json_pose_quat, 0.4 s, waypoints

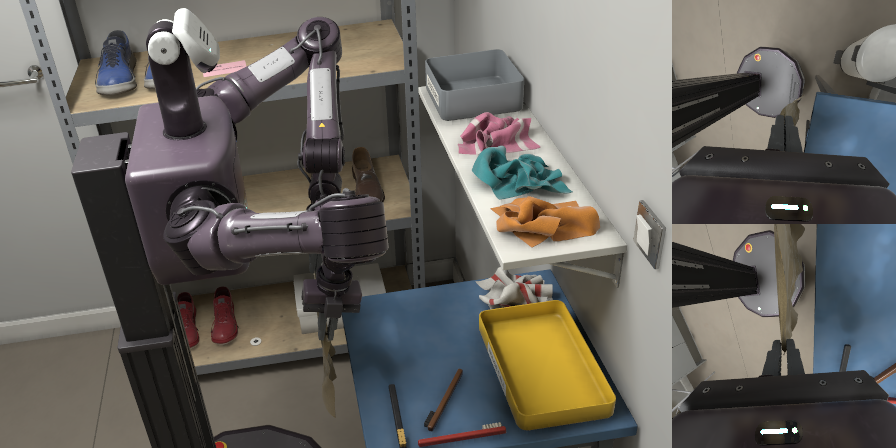R 261 -134 125, -21 0 -98, 98 0 -21, 7. L 260 91 124, -21 0 -98, 98 1 -21, 1. Base. Camera 240 -1318 1207, 4 82 -57, 99 -12 -9
{"right": {"position": [0.261, -0.134, 0.125], "rotation": [0.074, -0.703, -0.703, 0.074], "gripper": 0.007}, "left": {"position": [0.260, 0.091, 0.124], "rotation": [0.074, -0.701, -0.705, 0.076], "gripper": 0.001}, "base": [0.000, 0.000, 0.000]}

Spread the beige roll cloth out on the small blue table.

{"right": {"position": [0.278, -0.136, 0.056], "rotation": [0.043, -0.705, -0.707, 0.045], "gripper": 0.008}, "left": {"position": [0.277, 0.091, 0.054], "rotation": [0.046, -0.704, -0.708, 0.043], "gripper": 0.000}}
